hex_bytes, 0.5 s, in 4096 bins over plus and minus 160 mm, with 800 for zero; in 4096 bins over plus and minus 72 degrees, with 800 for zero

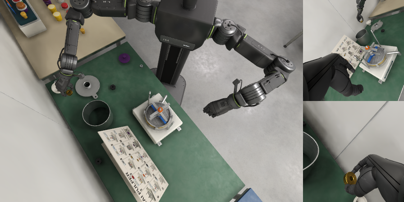R -395 904 388, 0 100 0, -62 0 -78, 17, tips 12 19 104, 13 59 105, 5 38 53, -9 35 47, -18 35 43. L 328 741 247, 0 100 0, 97 0 23, 22, tips 12 -15 104, 12 -63 105, 5 -36 62, -8 -34 55, -18 -33 50. Base. Camera 1844, 7 93 36, 100 -7 0

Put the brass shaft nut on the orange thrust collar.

8237F57EC800800800FB380E8017FF8008008008008008008008008008008008007E882580A803802800B8C800800800800800800800800800800800800800800800831D607FB
